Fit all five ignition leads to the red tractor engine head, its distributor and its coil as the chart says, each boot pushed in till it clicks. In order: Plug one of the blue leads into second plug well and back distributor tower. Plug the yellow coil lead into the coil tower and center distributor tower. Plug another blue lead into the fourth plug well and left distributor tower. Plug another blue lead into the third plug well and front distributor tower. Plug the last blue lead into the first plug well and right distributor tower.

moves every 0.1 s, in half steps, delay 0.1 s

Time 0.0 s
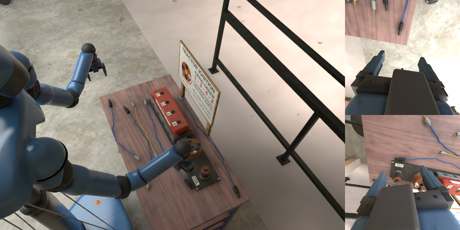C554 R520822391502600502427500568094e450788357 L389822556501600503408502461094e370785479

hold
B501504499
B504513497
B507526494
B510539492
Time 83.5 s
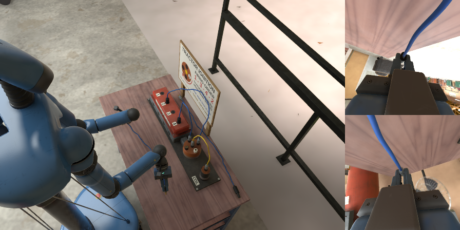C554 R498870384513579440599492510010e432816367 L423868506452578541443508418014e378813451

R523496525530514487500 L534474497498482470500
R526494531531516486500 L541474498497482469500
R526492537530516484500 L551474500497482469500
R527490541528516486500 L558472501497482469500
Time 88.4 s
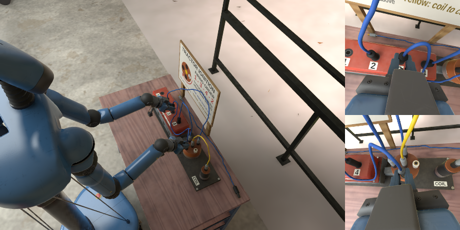C554 R529845442561568541556500417016e433816367 L511843508565570529541500409021e399803461

R500514500 L501508501
R501516501 L501510501
R500518500499500501500 L500512500499500501500
R501522501497500503500 L503514500
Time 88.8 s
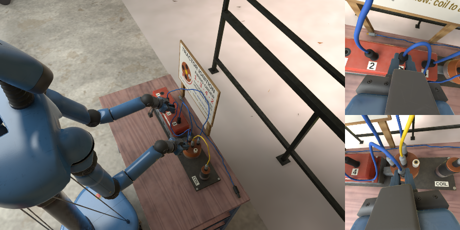C554 R529847442562567542556501417016e433816366 L511845508565570529541500409021e399803461

R501524501 L503512500
hold
L503504500
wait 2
R501524501497498506500
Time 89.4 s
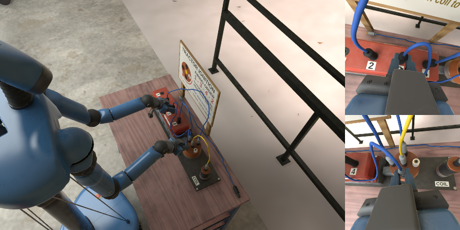C554 R529848442562567541556500417016e433816366 L511846508565571529541500409021e400803461

R501532501
R501540501496500507500 L504506501
R501546501 L506506503
R503550503494500511500
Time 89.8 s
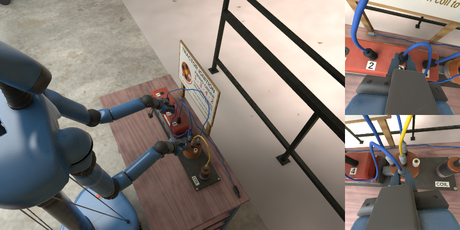C554 R529849442562567542556500417016e433815366 L511846508565570529541500409021e400803461

R503554503
hold
hold
R501526501497500506500 L504516501
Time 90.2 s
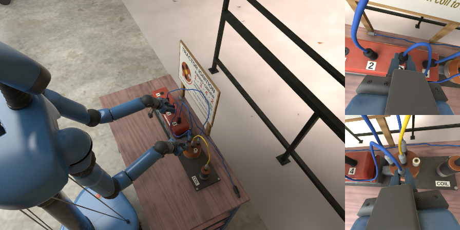C554 R529850442561567541556500417016e433815367 L511846508565570529541500409021e400802461

R501510501499500501500 L501528499
R501506501500498500500 L500538500
R501504504 L500544500499500504500
R503504506 L500544500497500506500
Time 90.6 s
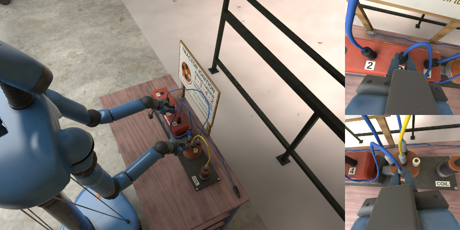C554 R529850442561567542556500417016e433816366 L511849508565570529541500409021e400803461

L501554501496500507500
R504504507 L501560501493500510500
R504506507500500503500 L501564501
hold
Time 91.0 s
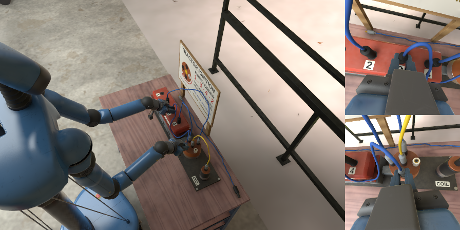C554 R529850442561567542556500417016e433815367 L511851508565570530541501409021e401802461

R507506504500500500500 L507506504499500501500
hold
hold
hold
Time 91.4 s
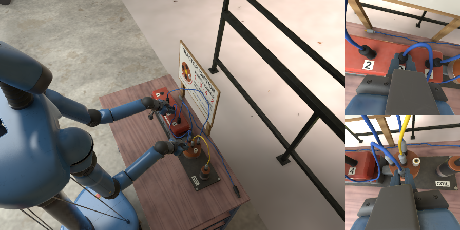C554 R529850442561567541556500417016e433816366 L511851508565571529541500409021e400803461

hold
R503506503 L504506501
R501504501 L503506500500502500500
R501500501 L500502500501502499500
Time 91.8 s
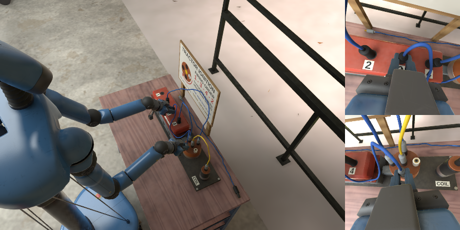C554 R529850442561567541556500417016e433816366 L511851508565571529541500409021e400803461

R501498501501500499500 L500500500
R501496501
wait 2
R501500501500500497510 L503502500500500500510
R501500501500500497509 L500504500500500500509
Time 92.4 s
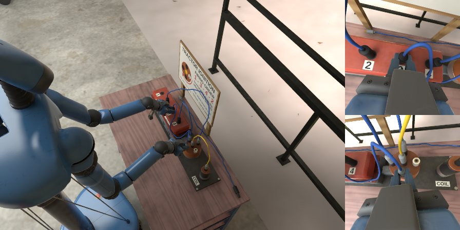C554 R529850442561567542556500417016e432816366 L511851508565570529541500409021e400803461

R499498499 L497502497
R494494494 L491494497
R486490486501506501500 L479482496497500500500
R481486476501512507500 L465472496494500500500
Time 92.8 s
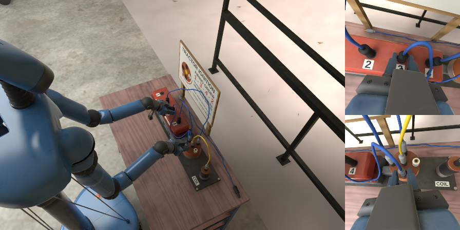C554 R529849441562567541556500417025e432816365 L511851508565570529541500409031e399804460

R484486465502518510500 L455466503492502500500
R491492455503524511522 L451462513489502500500
R501496445503530514500 L449460523489500500500
R512496436504534516500 L451460530492500500500
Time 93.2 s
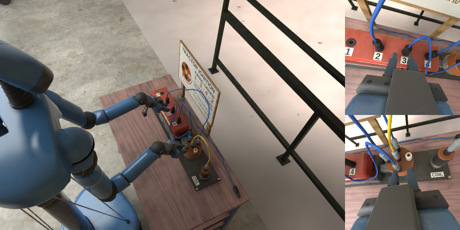C554 R526846434562570534544505410025e429816363 L501844509565572524540494408030e391807460

R521494431503534514500 L455458537492500500500
R528492426504534513500 L457456539493500501500
R535486422504534513500 L458456540494500500500
R540482422504534513500 L458456540
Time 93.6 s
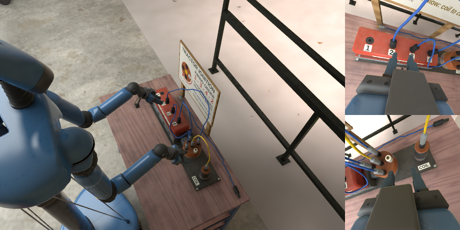C554 R530845419561576521519512402047e429816363 L491834516565574519540489409030e387808463

R547476423506534511500 L458454543497500500500
R553472426507534510500 L458456543496500501500
R559468432507536510500 L459456544
R563464436507536510500 L462456544497500500500
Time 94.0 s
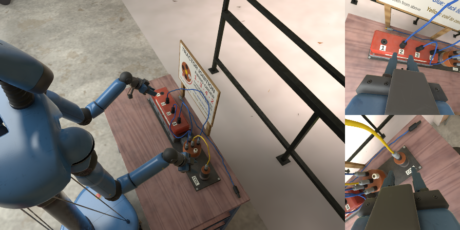C554 R541840402558581509492517402047e437815365 L481824526565574517540486409030e385808467

R566460441506534508500 L461456543
R570454448506534508500 L459456544
R572450458507536510500 L459456544
R572448464509536508500 L461456543
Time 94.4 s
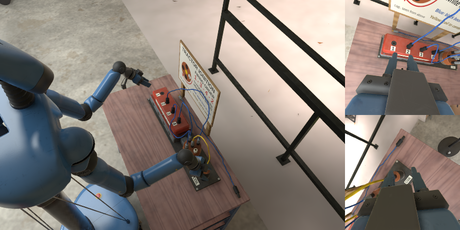C554 R555831389553585499465521409047e453811368 L472814535565574516540485410030e385806474

R573448471507536507500 L461454546
R575448478507536507500 L459456544503500500500
R573448488509534506500 L458456546506500500500
R572448495509534506500 L458456546506500500500
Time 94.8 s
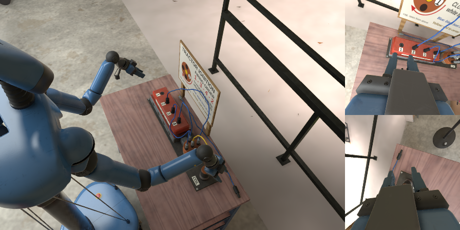C554 R572820382546588490439523424047e474800371 L463804545565574517540485409030e384803481

R566452501509534506500 L457454544508500500500
R562456508509534506500 L455456543511500500500
R557464514507536504500 L454456541511498500500
R551472517507534504500 L455458540514498500500
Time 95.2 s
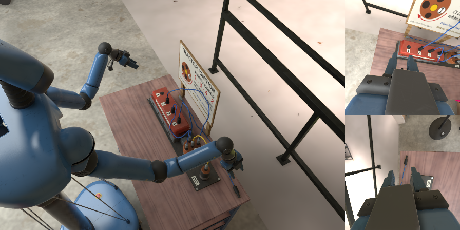C554 R587810382538591485420524444047e492783374 L453794555565573521540491409030e382800488

R543484517507530504500 L456460536514500500500
R531492517507528504500 L462464530510500498500
R520496514506520503500 L473474521
R510498507504512501500 L483484511
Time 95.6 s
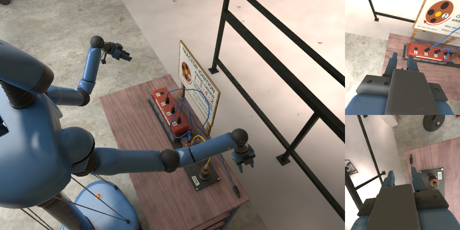C554 R597806386530594481408523467047e503765378 L444786563565570528540500408030e380798493

R504502501 L490492504
hold
hold
hold
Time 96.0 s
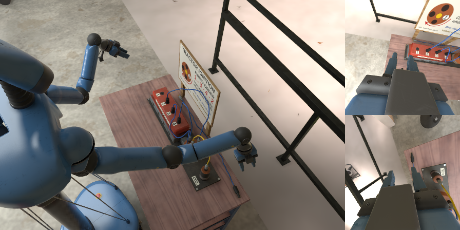C554 R599806387528594481407523472047e505761379 L441784565566570529540500408030e379797494

L500502500
R499504501 L500506500
R499512501e501510501 L500512500e501512499
R500520500e501520501 L500520500e501524501
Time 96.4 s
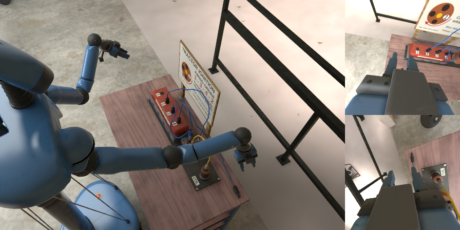C554 R599806387528594482407523472047e505761379 L441784565566570529540500408030e379797494

R500528500e501530501 L500528500e501532501
R500536500e500536500 L500536500e501538499
R500544500e500540500 L500544500e500542497
R499548499e500540500 L500548500e499544496
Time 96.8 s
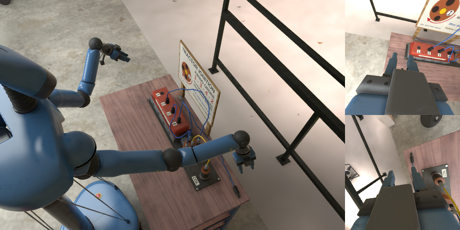C554 R599814387528594481407523472047e505767379 L441792565566570529540500408030e379803494

R499542499e500538500 L499542499e500540497
R499538499e500536500 L499538499e501538499
R500536500e501536501 L500536500e501538499
R500536500e501536501 L500534500e501538501
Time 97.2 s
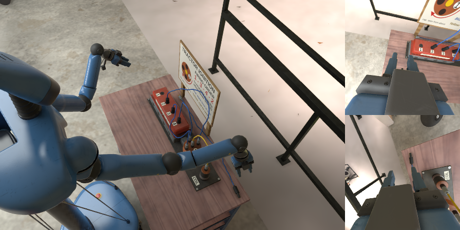C554 R599824387528594481407523472047e505776379 L441802565565570529540500408030e379812493

R500536500e501538501 L500536500e501538501
R499536499e500538500 L500536500e500540500
R499538499e500538500 L499540499e501540499
R500538500e500538500 L499538499e501540499
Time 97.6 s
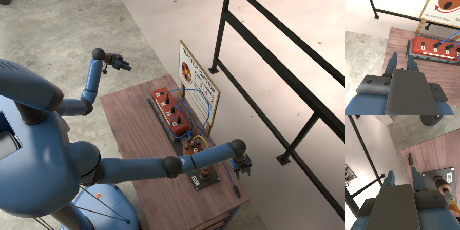C554 R599832387528594481407523472047e505785379 L442810565566570529540500408030e379821493

R500538500e501538501 L500536500e501538501
R500536500e501538501 L500534500e501538501
R500538500e500538500 L500540500e500540500
R500538500e500538500 L500540500e500540500
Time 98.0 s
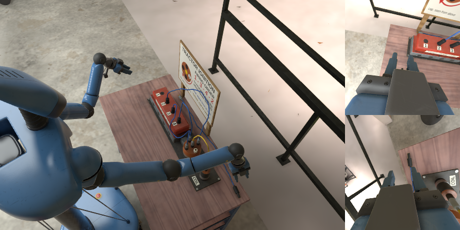C554 R599841387528594481407523472047e505793379 L442819565566570529540500408030e379830493

R499536499e500538500 L499536499e500540500
R499538499e500538500 L499538499e500540500
R499538499e500538500 L500538500e500538500
R499536501e500536500 L500536500e501536501
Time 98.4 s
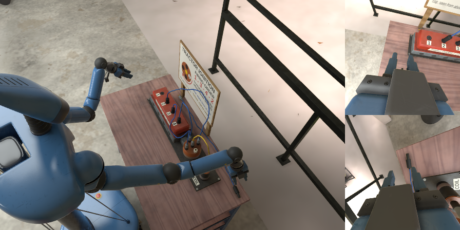C554 R599850387528594481407523472047e505802379 L441828565566570529540500408030e379838493

R499536501e501536501 L500536500e501538501
R500538500e501538501 L500536500e500540500
R499538499e500538500 L500536500e501540501
R499538499e500538500 L499538499e500538500
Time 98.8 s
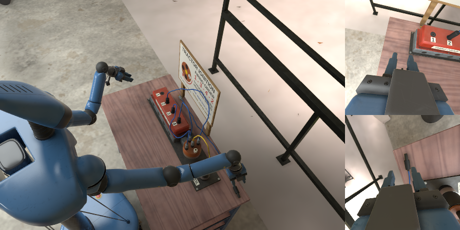C554 R599858387528594481407523472047e505811379 L442836565566570529540500408030e379847493

R500534500e501536501 L499536499e500538500
R500538500e501536501 L499538501e500540500
R500538500e501538501 L499536501e501538501
R500536500e500538500 L500536500e501538501
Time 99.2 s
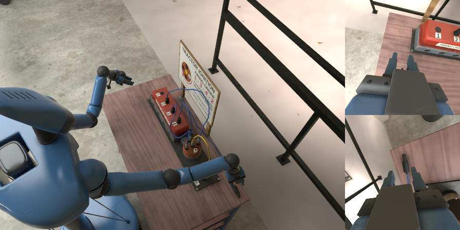C554 R599867387528594481407523472047e505819379 L441845565566570529540500408030e379855493

R500530500e501536501 L500530500e503536503
R499522499e501532501 L499524499e504532504
R499514499e501522501 L499514499e503520503
L500506500
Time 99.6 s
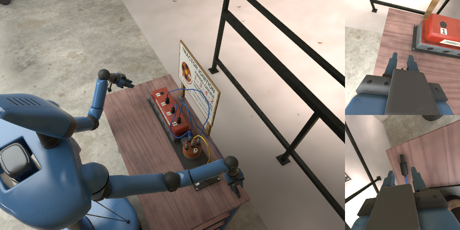C554 R599873387528594481407523472047e505827379 L441851565565570529540500408030e379863494

hold
hold
hold
hold
R500506500499500501482
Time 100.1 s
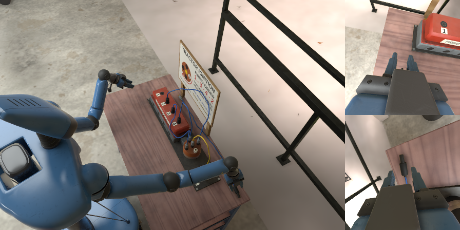C554 R599873387528594482407523472047e505828379 L442851565566570529540500408030e379864494

R500514500
R501520499
R503526497
R504528499
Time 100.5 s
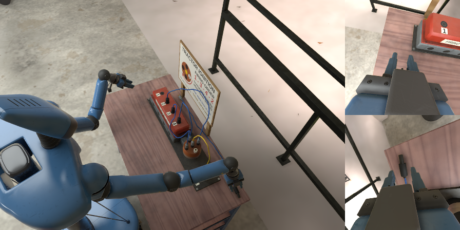C554 R599876387528594481407522472038e505828379 L442851565566570529540500408030e379864494

R506526500
R504520501
R504516501
R503510500
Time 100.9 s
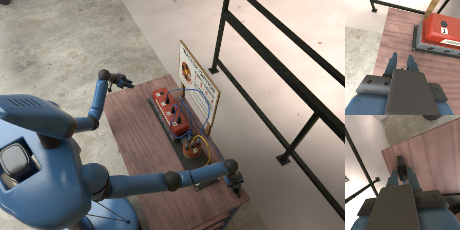C554 R600882387528594481406522472029e506826379 L442851565566570529540500408030e379864494

R500506500
R500502500
R500502500500500500470
hold
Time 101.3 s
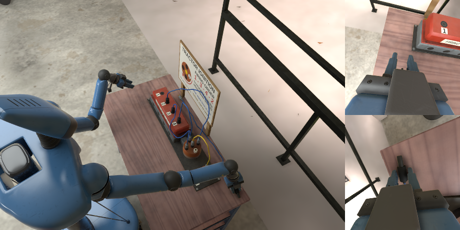C554 R600883387528594481407522472029e506825379 L441851565566570529540500408030e379864494

hold
hold
hold
hold
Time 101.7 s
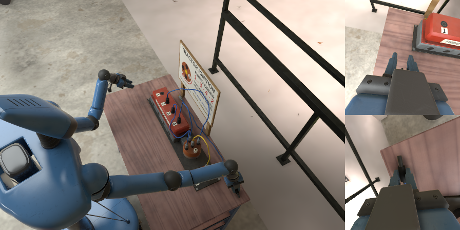C554 R600883387528594481407522472017e506825379 L441851565566570529540500408030e379864494

hold
R500496500
R500488500
R500476500
R499466499
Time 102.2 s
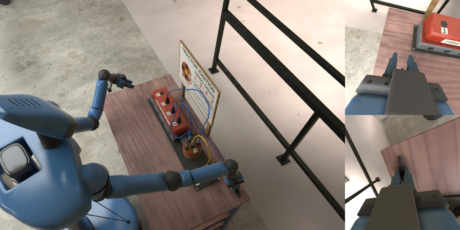C554 R600882387528594481407522472014e506825379 L442851565565570529540500408030e379864494

R500462500
R500464500
R500472500
R500480500
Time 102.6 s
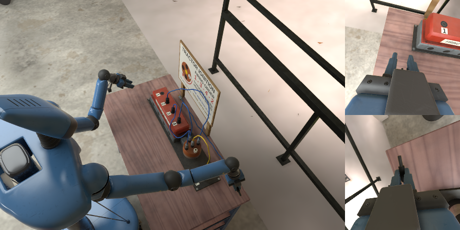C554 R600875387528594481407522472014e506824379 L442851565566570529540500408030e379864494

hold
hold
hold
R500496500 L499496499
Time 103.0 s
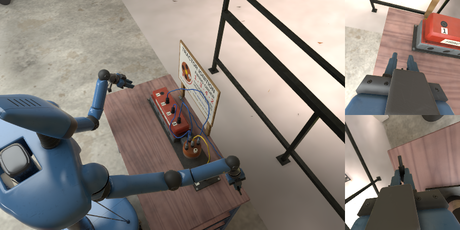C554 R600872387528594481407522472014e507824379 L442851565566570529540500408030e379864494

R500488500e499492499 L499488499e500490500
R500476500e499480499 L500476500e501478499
R499464499e499468499 L500466500e501466499
R499456499e500460500 L499456499e501460501
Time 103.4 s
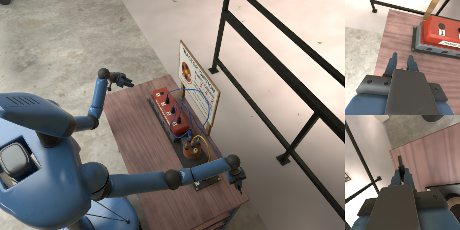C554 R600868387528594481407522472014e507822379 L442848565565570529540500408030e379862494

R499448499e501458499 L499448499e503456506
R499452499e501460499 L500452500e503458503
R500460500e500460500 L500460500e500460500
R500462500e500460500 L500462500e501460499
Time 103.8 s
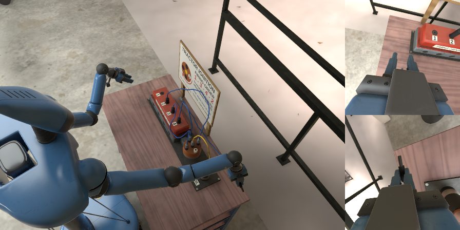C554 R600858387528594481407522472014e507813379 L442837565566570529540500408030e379852495

R500460500e500462500 L500460500e500460500
R500462500e500464500 L497460500e500462500
R500464500e500464500 L497464500e499464499
R499464499e499464499 L500466500e500464497
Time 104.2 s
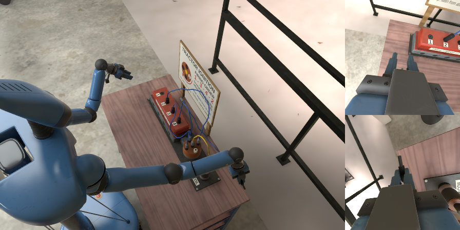C554 R600849387528594481407522472014e507804379 L441828565566570529540500408030e379844495

R499462499e499462499 L500462500e500462497
R500460500e500462500 L500460500e501460499
R500460500e500462500 L499460499e501462499
R500462500e500462500 L499462499e501462499
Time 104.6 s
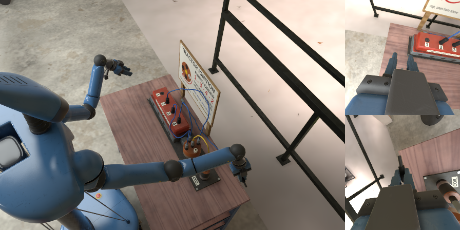C554 R600841387528594481407522472014e507796379 L442820565565570529540500408030e379835495

R500462500e500462500 L500462500e501462499
R500462500e499464499 L500464500e501462499
R499462499e499464499 L500462500e501462499
R499464499e499464499 L499464499e500462497
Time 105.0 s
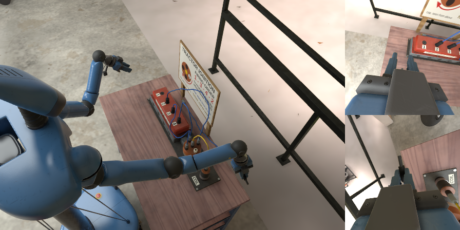C554 R600833387528594481407522472014e507787379 L442812565565570529540500408030e379827495

R500470500e499464499 L499470499e499466493
R500482500e499474499 L500482500e499476493
hold
R500498500
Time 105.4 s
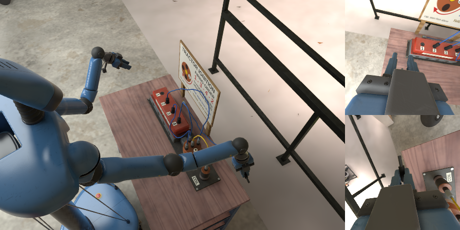C554 R600827387528594481407522472014e507779379 L442807565566570529540500408030e379819494

hold
hold
hold
hold
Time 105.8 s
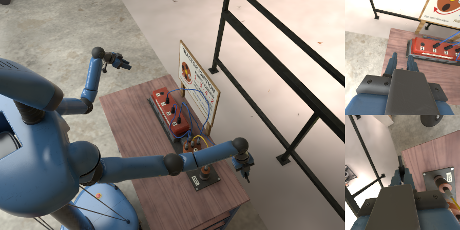C554 R600828387528594481407522472014e507779379 L442807565565570529540500408030e379819494

R498490490497498500500
R497480477493496499500
R497460463486492500500
R497438455480490500500 L499498499
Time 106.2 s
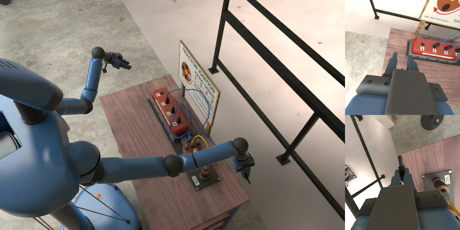C554 R600824383529593478407521469014e506781378 L442807565566570529540500408030e379819494

R497416455477488497500
R495404459476488496500
R497396466477488495500
R500390475479488493500
